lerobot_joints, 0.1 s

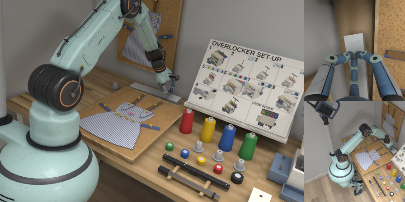R joints 2 40 92 -39 20 -108, 623 -78 34, 39 -23 -89, -68 58 -45, 6, tips 0 -11 146, 9 5 146, -9 5 146. Torso joints 262. Base. Camera -525 -574 668, 78 40 -49, 50 -86 9
{"j1.pos": 2.1, "j2.pos": 40.3, "j3.pos": 91.9, "j4.pos": -39.0, "j5.pos": 19.5, "j6.pos": -107.9, "grip.pos": 4, "thumb_x.pos": 0.0, "thumb_y.pos": -11.0, "thumb_z.pos": 146.0, "index_x.pos": 9.3, "index_y.pos": 5.1, "index_z.pos": 146.4, "middle_x.pos": -9.5, "middle_y.pos": 5.0, "middle_z.pos": 146.4, "t1.pos": 261.9, "forward.pos": 0.0, "left.pos": 0.0, "turn_left.pos": 0.0}

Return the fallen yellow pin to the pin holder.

{"j1.pos": 0.8, "j2.pos": 39.4, "j3.pos": 97.0, "j4.pos": -70.3, "j5.pos": 16.4, "j6.pos": -77.7, "grip.pos": 0, "thumb_x.pos": 0.0, "thumb_y.pos": -4.6, "thumb_z.pos": 142.6, "index_x.pos": 0.1, "index_y.pos": 0.6, "index_z.pos": 140.7, "middle_x.pos": -0.2, "middle_y.pos": 0.5, "middle_z.pos": 140.8, "t1.pos": 261.9, "forward.pos": 0.1, "left.pos": 0.0, "turn_left.pos": 0.0}
